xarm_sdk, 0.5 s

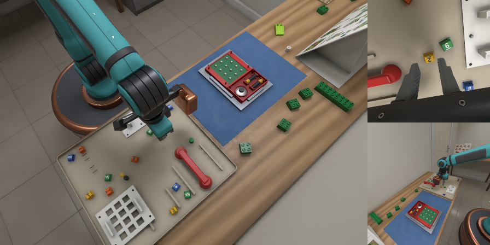R 624 -131 56, 0 0 -100, -96 27 0, 30. Camera 846 -274 646, -27 33 -91, 81 59 -3
arm.set_servo_cartesian([624.4, -131.1, 56.2, 179.8, -0.1, -105.6])
arm.set_gripper_position(230)

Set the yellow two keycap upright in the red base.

arm.set_servo_cartesian([624.6, -129.5, 47.8, 179.9, -0.2, -105.6])
